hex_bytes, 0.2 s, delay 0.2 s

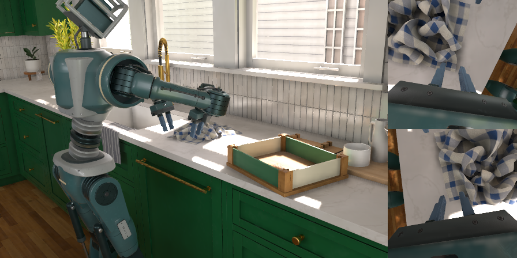R -11 498 1681, -26 94 22, 63 -1 78, 33. L -138 496 1783, 26 94 -20, -63 1 -78, 33. Base. Camera 545, -1 27 96, 100 4 0

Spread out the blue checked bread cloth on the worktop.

7F882C895800800800B337F17DE893800800800B44800800800
